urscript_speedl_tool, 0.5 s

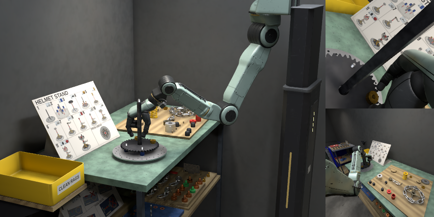R -115 689 2021, -5 99 9, -100 -5 5, 18, tips 19 30 149, 20 82 150, 8 52 90, -13 48 80. Camera 763, 0 27 96, 100 0 0

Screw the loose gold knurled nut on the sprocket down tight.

speedl(in_tool([0.008, -0.004, 0.016, -0.02, 0.01, -0.25]), a=5)
rq_move(220)
set_thumb([0.001, 0.006, -0.001])
set_index([0.002, -0.005, 0.000])
set_middle([0.000, 0.000, 0.000])
set_ring([0.000, 0.000, 0.000])
